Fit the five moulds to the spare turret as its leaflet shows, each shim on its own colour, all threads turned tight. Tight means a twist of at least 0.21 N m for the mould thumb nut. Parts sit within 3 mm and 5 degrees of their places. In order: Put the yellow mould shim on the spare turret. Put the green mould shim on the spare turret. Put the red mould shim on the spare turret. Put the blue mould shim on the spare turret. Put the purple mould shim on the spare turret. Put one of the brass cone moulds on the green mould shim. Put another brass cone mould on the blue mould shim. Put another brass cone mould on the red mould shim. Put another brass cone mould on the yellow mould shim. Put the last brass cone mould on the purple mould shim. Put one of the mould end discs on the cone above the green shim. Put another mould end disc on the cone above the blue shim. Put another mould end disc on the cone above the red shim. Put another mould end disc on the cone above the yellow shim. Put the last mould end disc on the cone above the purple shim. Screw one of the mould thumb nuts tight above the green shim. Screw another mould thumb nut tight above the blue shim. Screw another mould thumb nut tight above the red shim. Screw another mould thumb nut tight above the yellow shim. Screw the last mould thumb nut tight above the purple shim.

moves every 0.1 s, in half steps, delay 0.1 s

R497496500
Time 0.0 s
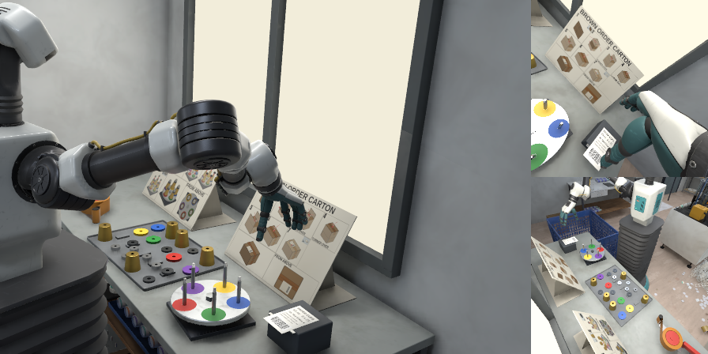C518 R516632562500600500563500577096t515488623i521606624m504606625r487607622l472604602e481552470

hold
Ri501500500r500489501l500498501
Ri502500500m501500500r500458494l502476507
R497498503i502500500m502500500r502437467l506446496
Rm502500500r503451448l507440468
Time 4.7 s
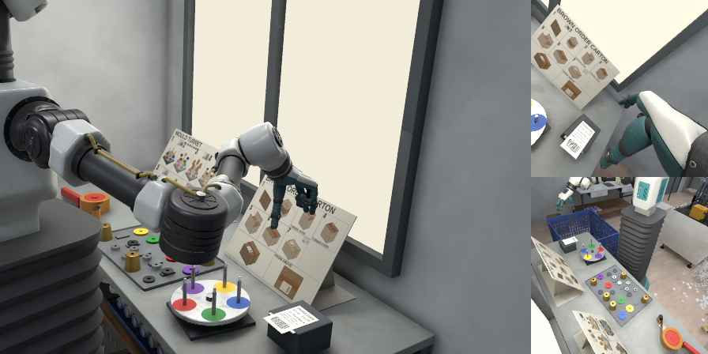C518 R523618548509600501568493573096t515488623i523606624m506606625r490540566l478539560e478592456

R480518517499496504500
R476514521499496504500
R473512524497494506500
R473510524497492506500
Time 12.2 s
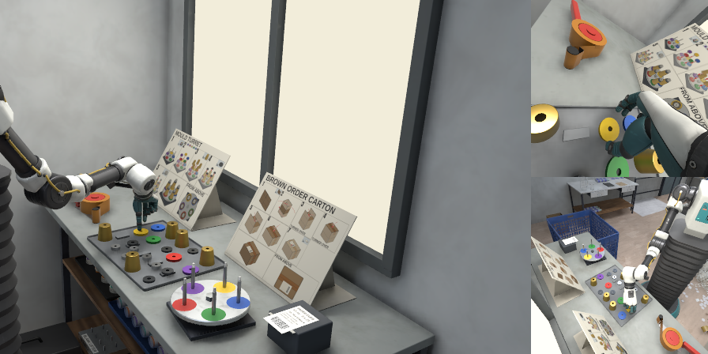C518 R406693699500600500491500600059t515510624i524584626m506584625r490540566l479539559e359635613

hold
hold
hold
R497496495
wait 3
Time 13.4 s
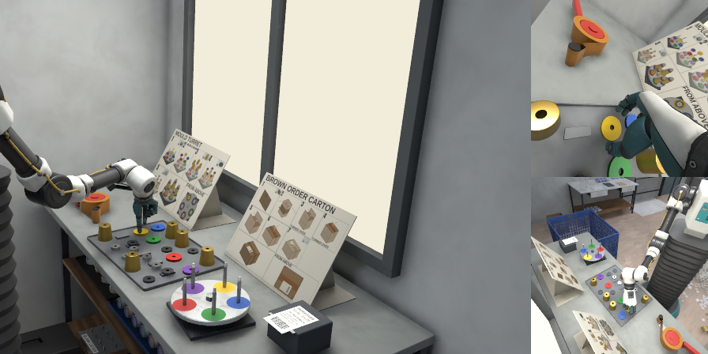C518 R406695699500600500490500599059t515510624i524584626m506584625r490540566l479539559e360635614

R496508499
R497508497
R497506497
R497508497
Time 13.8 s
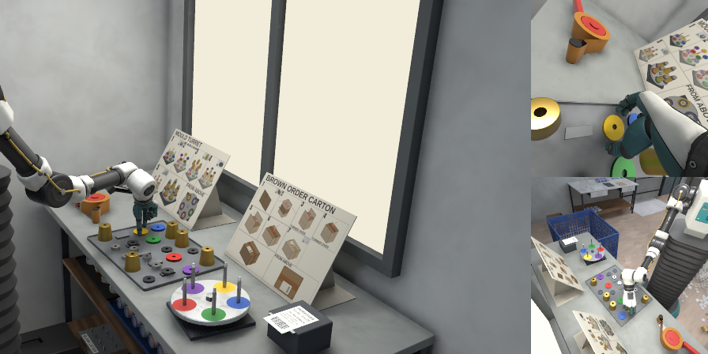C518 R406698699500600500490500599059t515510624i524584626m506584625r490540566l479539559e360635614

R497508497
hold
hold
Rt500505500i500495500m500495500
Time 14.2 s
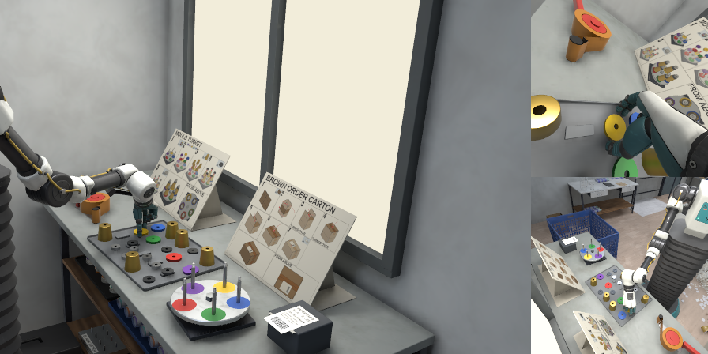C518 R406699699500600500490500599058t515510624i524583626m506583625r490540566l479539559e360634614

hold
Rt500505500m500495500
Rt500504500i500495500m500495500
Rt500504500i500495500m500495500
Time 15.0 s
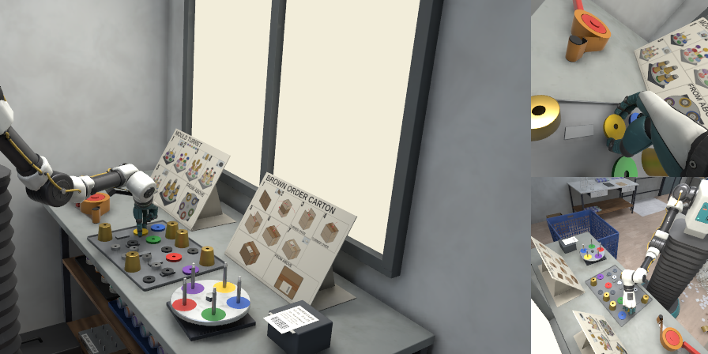C518 R406699699500600500490500599045t515515625i524574626m507575625r490540566l479539559e360634614

Ri500494500
Rt500501500i499493500
Rt500505499i499497499m500498499r500500499
Rt500507500r500500497l500500498
Ri499497499m500497500
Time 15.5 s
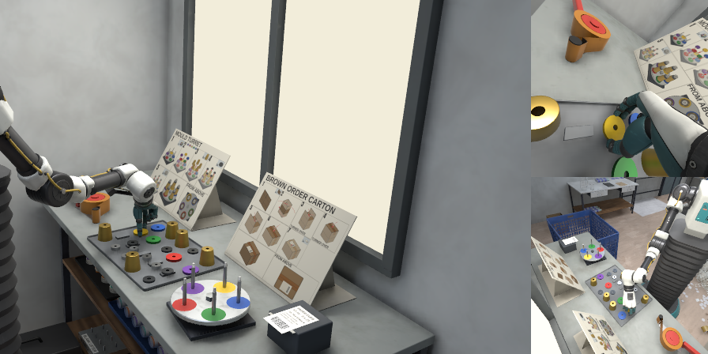C518 R406699700500600500490500599044t515515624i524572626m506575625r490540566l479539559e360634614

Rr500500497l500500497
R496494496r500500497l500501498
R496486496r500501498
R497476497
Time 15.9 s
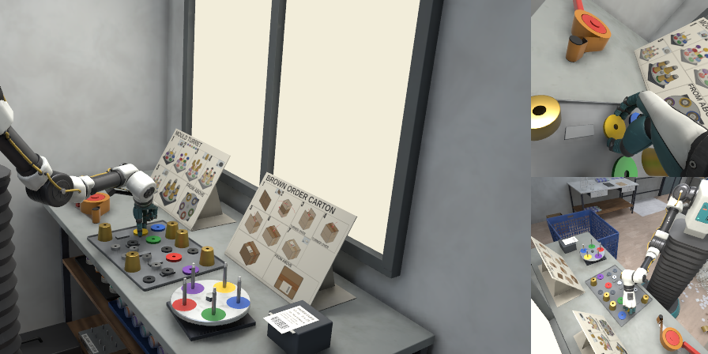C518 R406699699500600500490500599043t515516625i524573626m506574625r490540562l479539556e360634614

R497466497
R497454497
R498438496500502500500
R506420487500512500500
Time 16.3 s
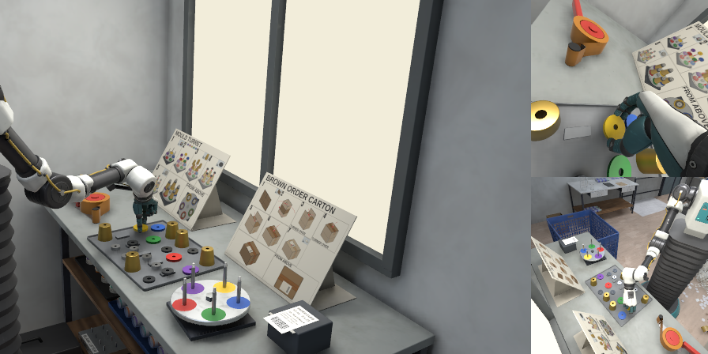C518 R406694699500600500490500599043t515515625i524572626m506574625r490541561l479540556e359635613

R518410471499524501500
R535418449499534501500
R549436431500540500500
R558452420500540500500
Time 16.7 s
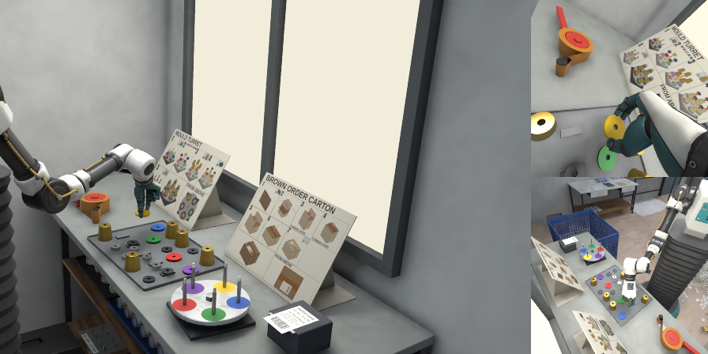C518 R411676692500600500507500600043t515515625i524572626m506574625r490541561l479540556e361639605

R561462417500540500500
R563470414499540499500
R563476412499540499500
R565478410500540500500
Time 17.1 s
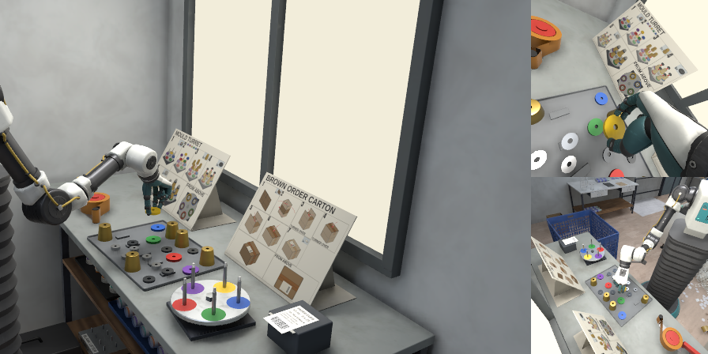C518 R422670678500600500531500595043t515515625i524572626m506574625r490541561l479540556e365641594

R563480412500540500500
R565484413500540500500
R566486412500542500500
R565486413500542500500
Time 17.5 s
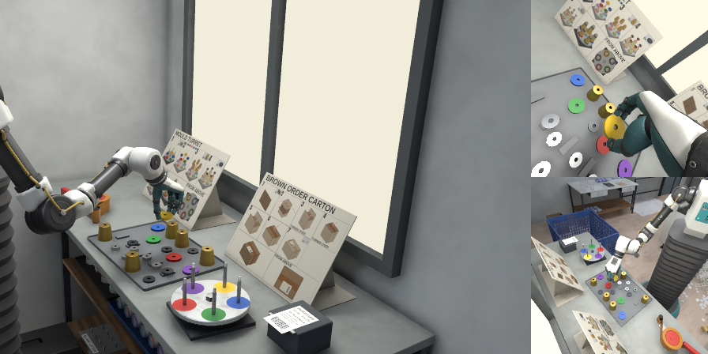C518 R436666659500600500558500581043t515515625i524572626m506574625r490541561l479540556e377637573

R563488412500540500500
R565488410499540499500
R565490410497540500500
R566490409500542500500
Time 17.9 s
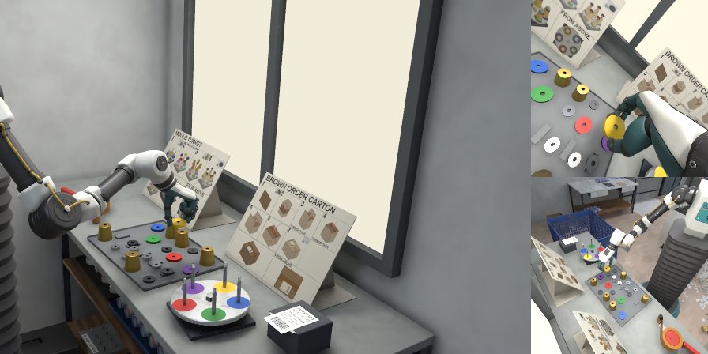C518 R449664642500600500578501562043t515515625i524572626m506574625r490541561l479540556e385629558

R565492410500542500500
R563494409500540500500
R565492410499540499500
R564494407499540499500
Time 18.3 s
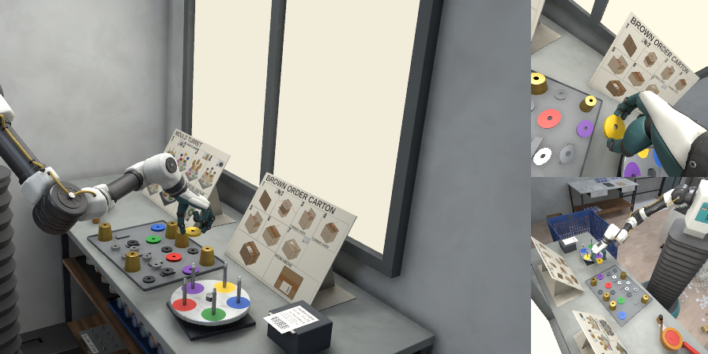C518 R463664624499600500592501539043t515515625i524572626m506574625r490541561l479540556e393617546

R564494407499542499500
R563494406500542500500
R562494407501540499500
R558492412500538497500
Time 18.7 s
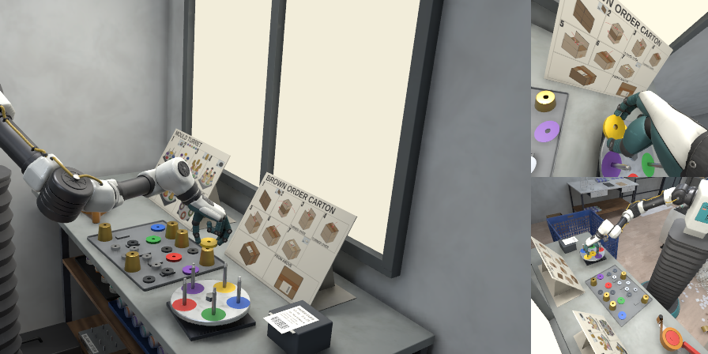C518 R474663609499600500599501515043t515515625i524572626m506574625r490541561l479540556e397609541

R552494421499534499500
R531494447499522499500
hold
hold
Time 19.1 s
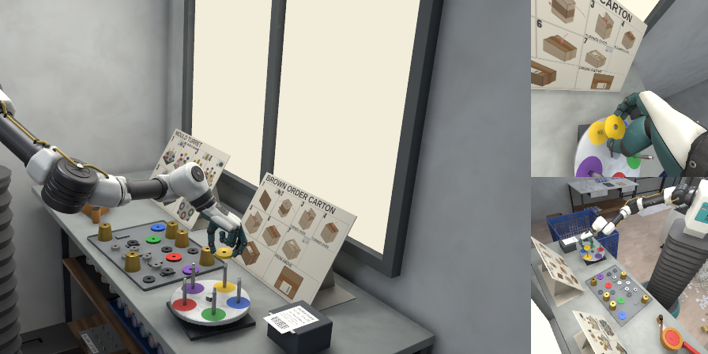C518 R485663595499600500600501493043t515515625i524572626m506574625r490541561l479540556e399604540

hold
R494494495
R497500495
R500512494
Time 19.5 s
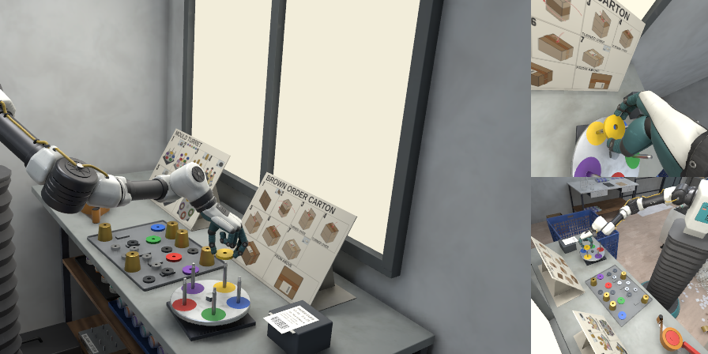C518 R485663594499600499600501492043t515515625i524572626m506574625r490541561l479540556e399604540

R500520494
R497516495
R496510496
R496508496
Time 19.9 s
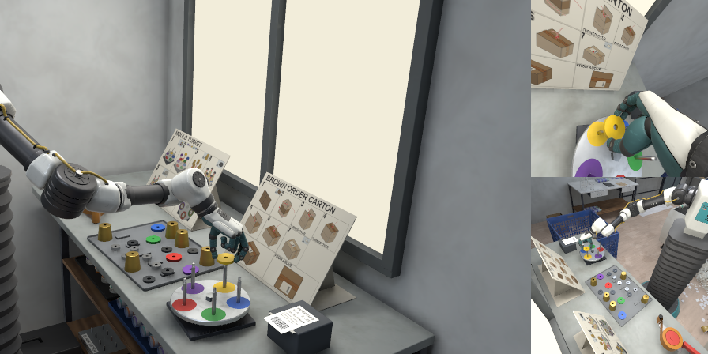C518 R486667594499600500600501492043t515515625i524572626m506574625r490541561l479540556e398608542

R494516495
R494524495
R496538496
R496554496
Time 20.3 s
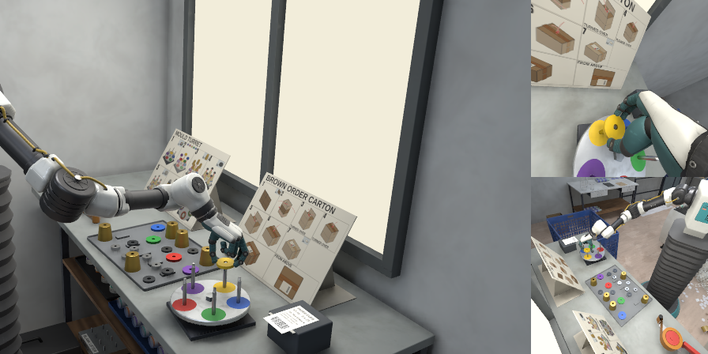C518 R486672594499600499600501492043t515515625i524572626m506574625r490541561l479540556e396614545

R494562497
R494556497
R496542499
R496528496
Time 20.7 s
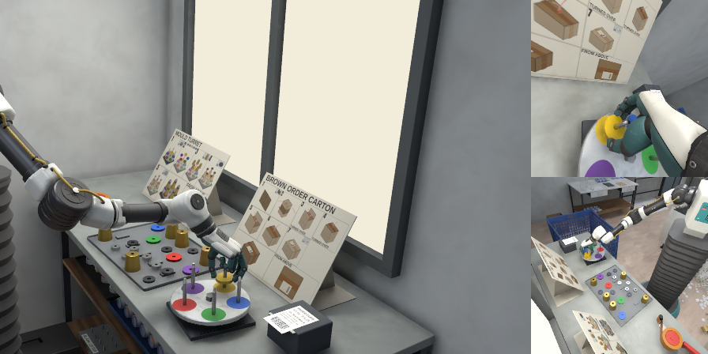C518 R486682594499600499600501492043t515515625i524572626m506574625r490541561l479540556e393620551

R496516496
R496504496t502505499i500496499m500498499r500500499l500500499
hold
hold
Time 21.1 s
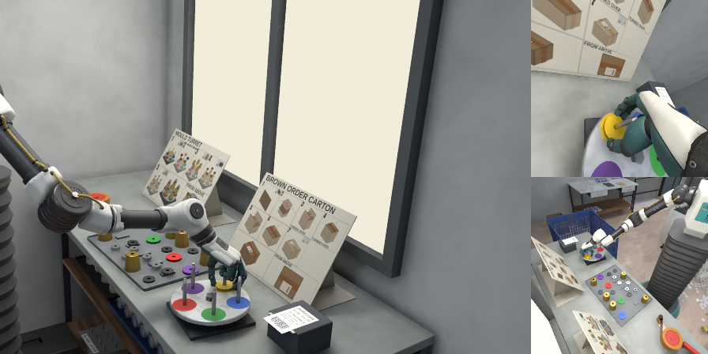C518 R486687594499600499600501492043t515515625i524572626m506573625r490541561l478540555e391623553

hold
Rt500504500i500497500m500499500
Rt500501500i500499500m500499500
Rt500499500i500501500m500501500
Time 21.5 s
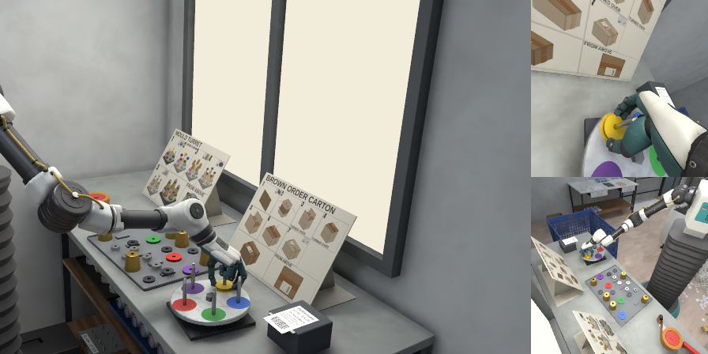C518 R486687594499600499600500492043t516515624i524572626m506573625r490541561l478540555e391623553

Rt500497500i500503500m500503500
Rt500495500i500505500m500505500
Rt500494500i500510500m500509500r500500502l500500502
Rt500498500m500507500r500499503l501499503
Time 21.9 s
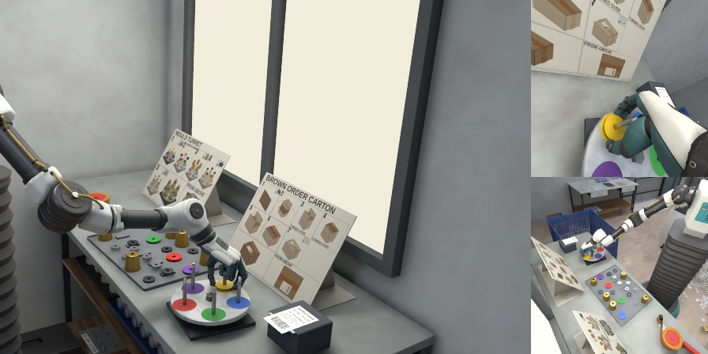C518 R486687594500600500600500492049t515512625i524575626m506576625r490541561l478540555e391623553

Rl501499504
Rr500500502
R497494497r500500502
R497490497l500500501
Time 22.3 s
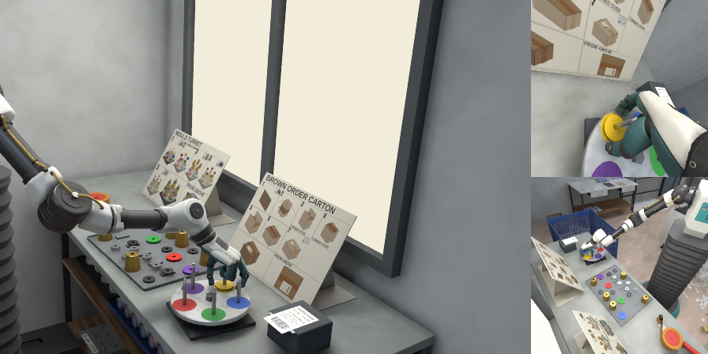C518 R486687594499600499600500492059t515510624i524584626m506583625r491540564l479539559e391623553

R496470496r499500502
R496444496
R497410495
R492392500501494501500
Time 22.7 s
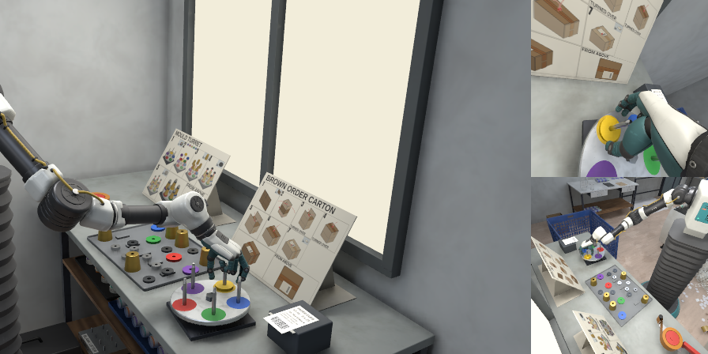C518 R486680594500600500600500492059t515510624i524584626m506583625r490540566l479539560e392620550

R470402530501482501500
R447428559500468500500
R429458582500460500500
R424474590500458500500
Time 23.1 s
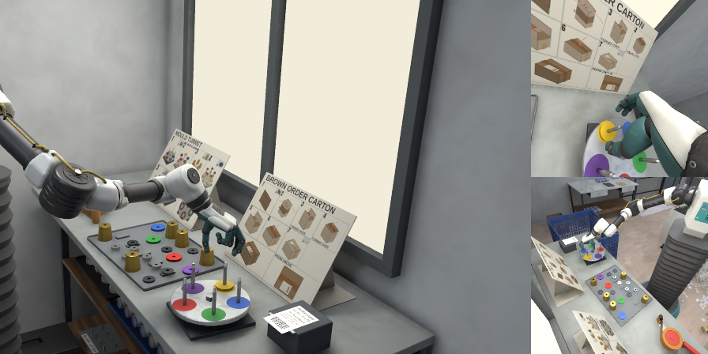C518 R478663605500600500599500510059t515510624i524584626m506583625r490540566l479539560e398607540

R423490595501458501500
R426494595501458501500
R424498593500458500500
R424498593501458499500
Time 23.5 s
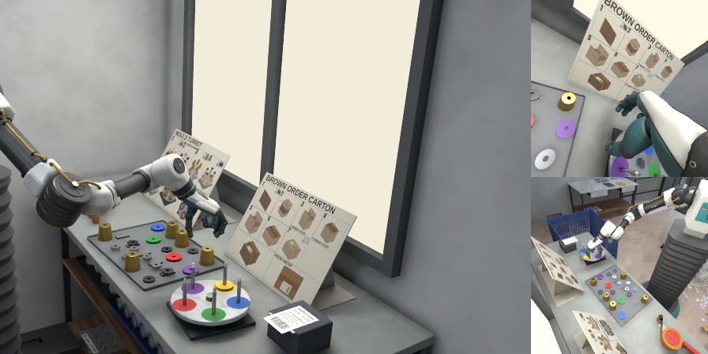C518 R466662622499600500594501535059t515510624i524584626m506583625r490540566l479539560e394615545

R423500595503458500500
R423502595501458501500
R423506595500458500500
R423508598500456500500
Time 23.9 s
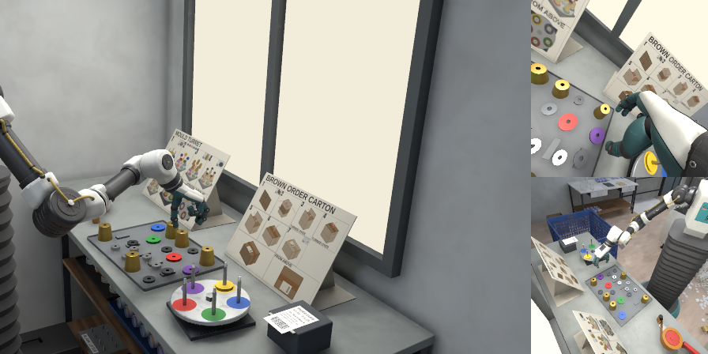C518 R452663641499600500580501560059t515510624i524584626m506583625r490540566l479539560e387628557

R424512596500458500500
R426514595500458500500
R426520592500458500500
R427524590501458499500
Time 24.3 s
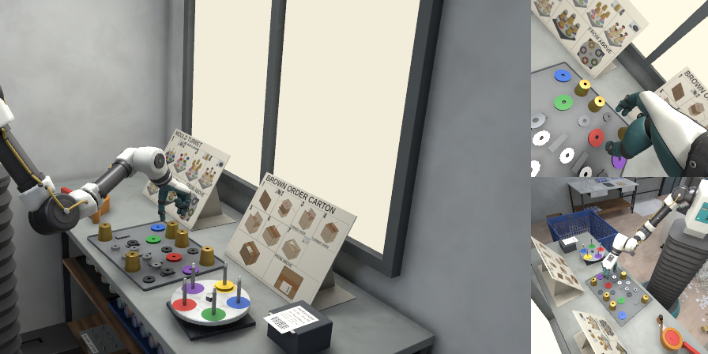C518 R436667663499600499557501582059t515510624i524584626m506583625r490540566l479539560e374639580

R428534589503458500500
R431544586503458500500
R439562577500458500500
R449578562500460500500
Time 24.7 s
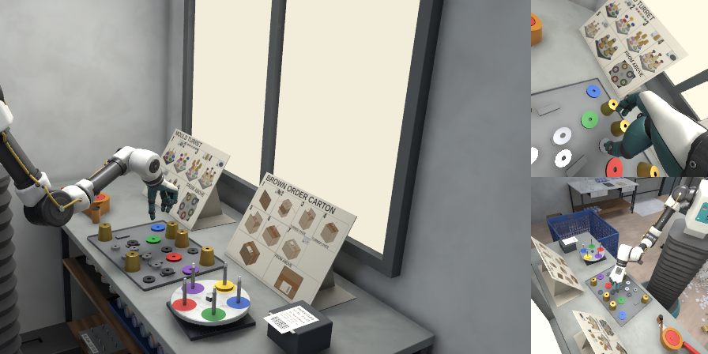C518 R424674678499600500534500594059t515510624i524584626m506583625r490540566l479539560e367640592

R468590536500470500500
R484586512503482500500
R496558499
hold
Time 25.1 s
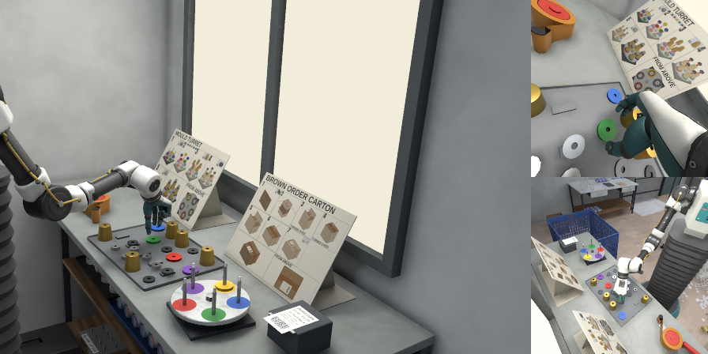C518 R419691685499600500517500599059t515510624i524584626m506583625r490540566l479539560e364639600

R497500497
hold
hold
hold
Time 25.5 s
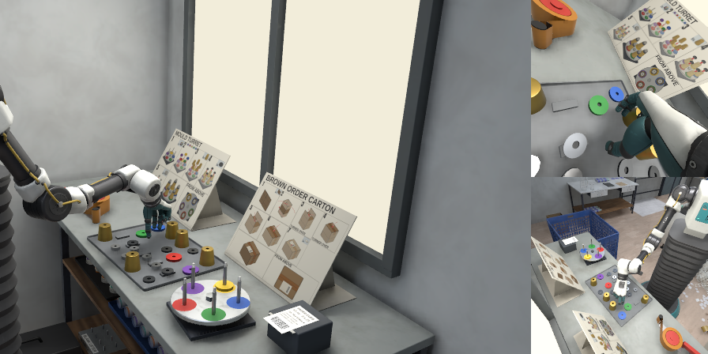C518 R419692685499600500517500599059t515510624i524584626m506583625r490540566l479539560e363640600

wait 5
R494464500499496499500
R489434506499488499500
R474434523500476500500
R458464538500466500500
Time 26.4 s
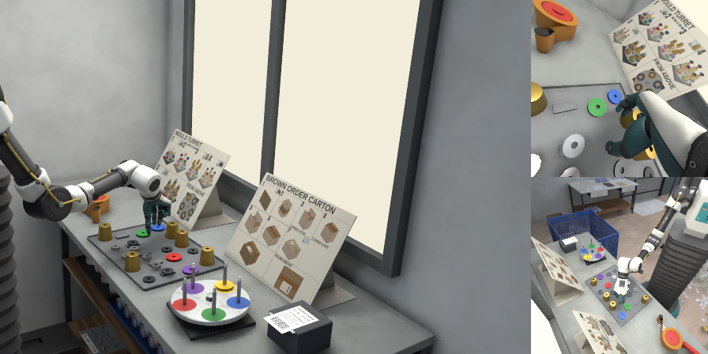C518 R418685686500600500512500599059t515510624i524584626m506583625r490540566l479539560e364639602

R449494548500460500500
R450514547499462499500
R465540530500472500500
R482558511501484499500
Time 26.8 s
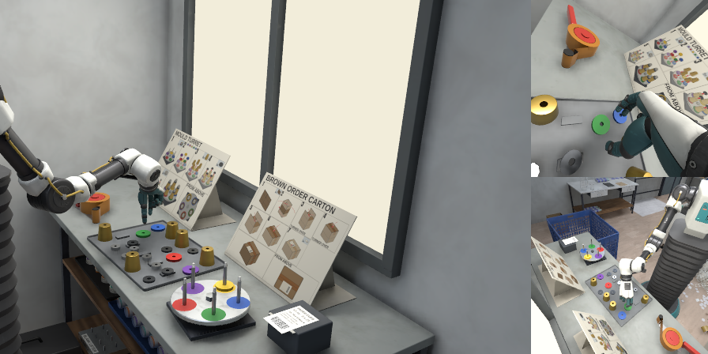C518 R410684694500600499489501599059t515510624i524584626m506583625r490540566l479539560e363636609

R493548499
R497518497500498500500
R497500497
R497496497
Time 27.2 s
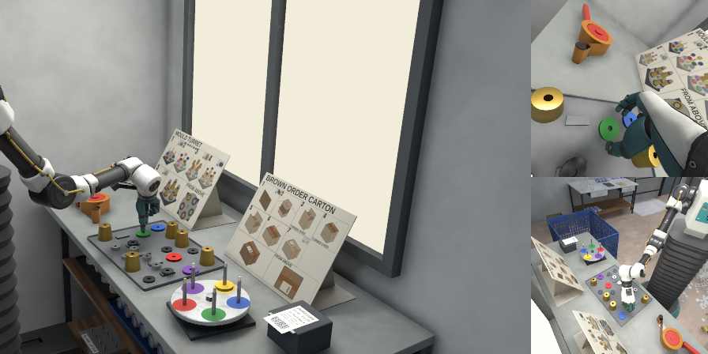C518 R409692696500600499482501598059t515510624i524584626m506583625r490540566l479539560e363634612

hold
R496502499
R497514497501500499500
R496522496
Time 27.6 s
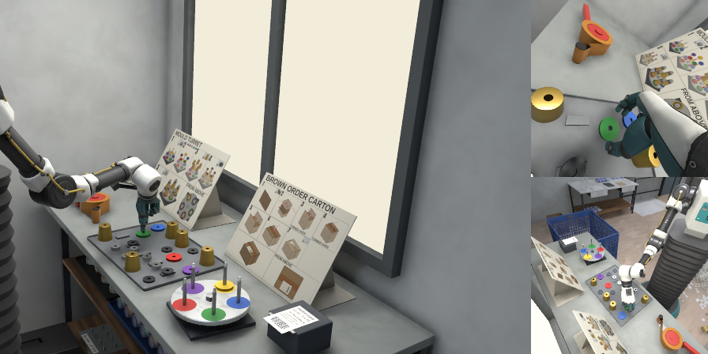C518 R408693696500600499482501598059t515510624i524584626m506583625r490540566l479539560e363634612

R496524496
R494522497
R496518499
R497512497
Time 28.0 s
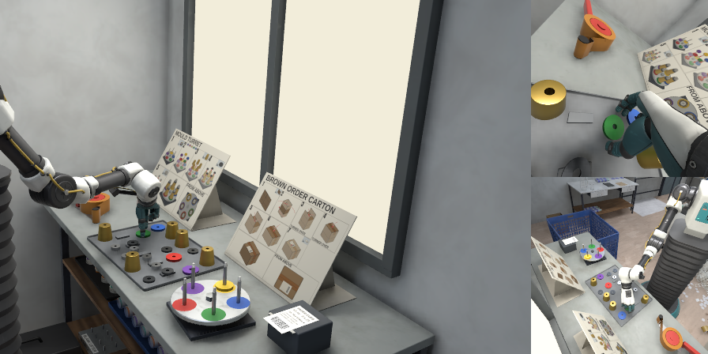C518 R408698696501600500482500598059t515510624i524584626m506583625r490540566l479539560e363634612

hold
R498502496500500500500i499500500
Ri499500500
hold
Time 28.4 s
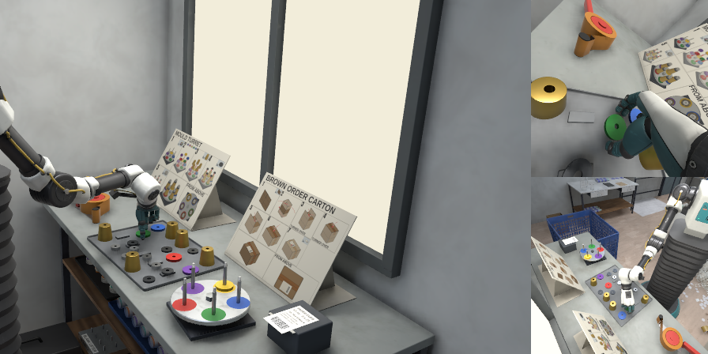C518 R408699696500600500482500598058t515510624i524583626m506583625r490540566l479539560e363634613

Rt499505500i500495500m500495500
hold
Rm500495500
Rt500505500i500495500m500495500
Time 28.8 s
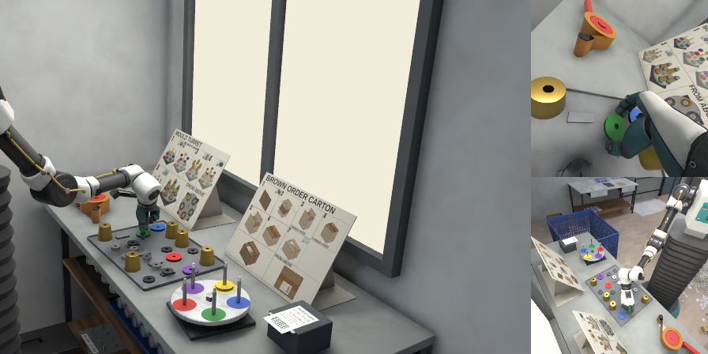C518 R408699696500600500482500598054t515511625i524581626m506579625r490540566l479539560e363634613

Ri500495500m500495500
Rt500505500i500495500m500495500
Rt500505500i500494500m500495500
R494502495i500494500m500495500
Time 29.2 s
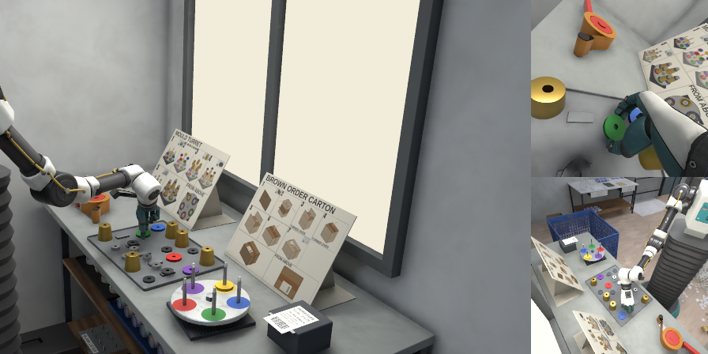C518 R409699696500600500482500598046t515514625i524576626m506573625r490540566l479539560e364634613

Rt499500500i500494500m500501500
Ri500494500
Rt500501500i500498500m500499500
Rt501507499i499497499m500496499r500500499l500500499
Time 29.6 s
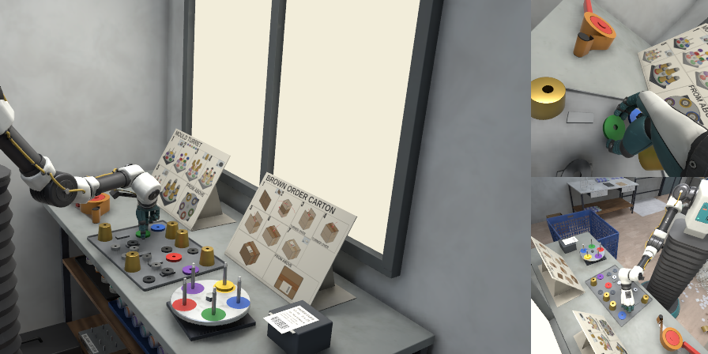C518 R408699696500600501482500598045t515513625i524572626m506573625r490540566l479539560e363634613

Rr500500497l500500498
Rl501500497
R497500495r500500497
R497494495l500501498
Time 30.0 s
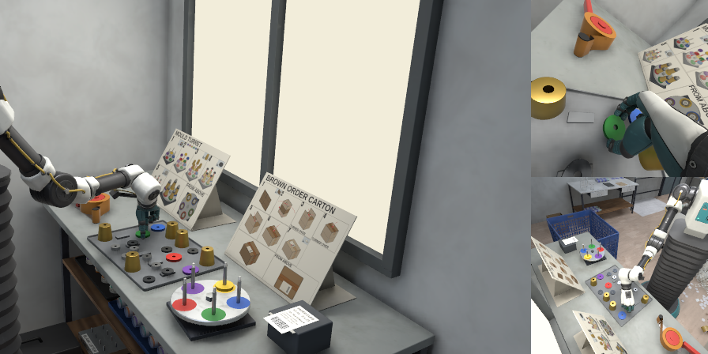C518 R408699696500600500482500598043t515514624i524572625m506572625r490540564l479539557e363634613

R497486495
R497474497r500501498l500501499
R497464497
R496448499
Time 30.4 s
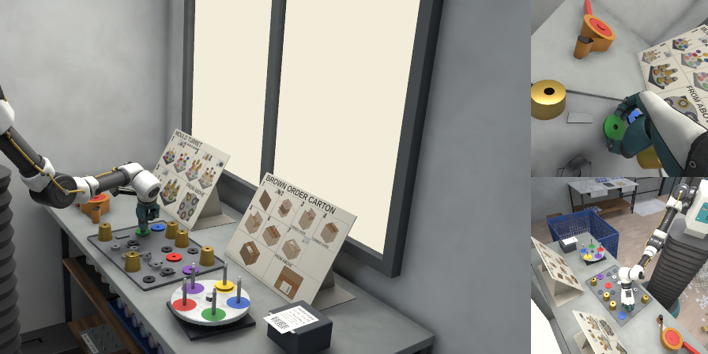C518 R408695696500600500482500598043t515514624i524572625m506572625r490541561l478540555e363635612

R496434499500502500500
R497418500500514500500
R497414497500528500500
R496410499500538500500
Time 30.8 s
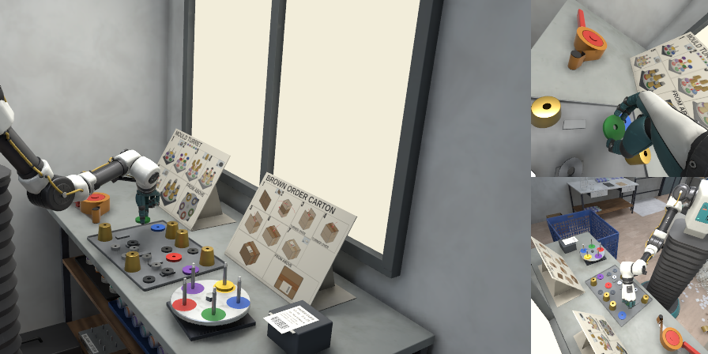C518 R408681696500600500490500600043t515514624i524572625m506572625r490541561l478540555e361636610

R498416493500540500500
R509428478500542500500
R519444458499542501500t499505500
R531462439499542501500
